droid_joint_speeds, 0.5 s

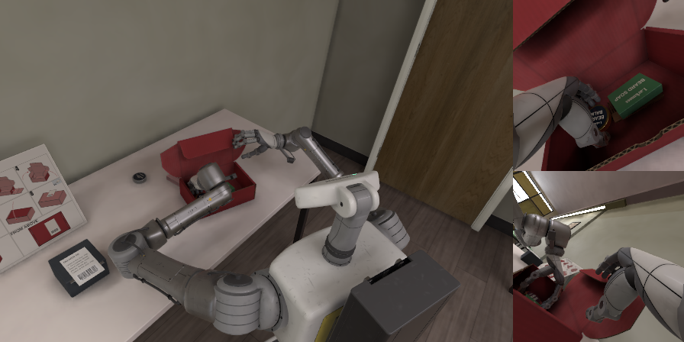R joints 42 39 -10 92 124 -55 -64, 700 -122 940, 30 82 -49, -4 52 85, 71, tips 11 7 134, 25 94 136, 6 95 135, -11 95 132. L joints 62 38 -59 114 37 -92 80, 655 55 798, 0 -5 -100, -100 -1 0, 67, tips 13 -15 134, 25 -99 135, 7 -97 134, -12 -101 132. Torso joints 534. Base. Camera -258 470 1748, 64 -45 -62, -52 -85 9

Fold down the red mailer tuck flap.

[-0.03, 0.24, 0.03, 0.20, 0.01, 0.01, 0.28, 0.31, 0.000, 0.000, 0.000, 0.000, 0.000, 0.000, 0.000, 0.000, 0.000, 0.000, 0.000, 0.000, 0.00, 0.00, 0.00, 0.00, 0.00, 0.00, 0.00, 0.22, 0.000, 0.000, 0.000, 0.000, 0.000, 0.000, 0.000, 0.000, 0.000, 0.000, 0.000, 0.000, 0.000, 0.000, 0.000, 0.000]
